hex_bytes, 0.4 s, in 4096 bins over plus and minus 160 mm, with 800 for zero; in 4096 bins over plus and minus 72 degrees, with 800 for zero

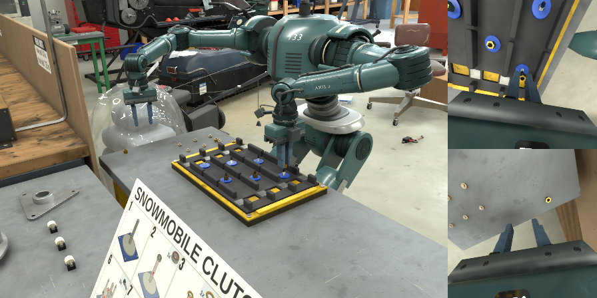R -309 483 1381, 0 100 0, -95 0 -32, 39. L 147 511 1054, 0 100 0, 81 0 58, 12. Base. Camera 585, -2 40 92, 100 5 0

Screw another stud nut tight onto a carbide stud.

800800800800800800A498007FF8D8800800800FFF800800800
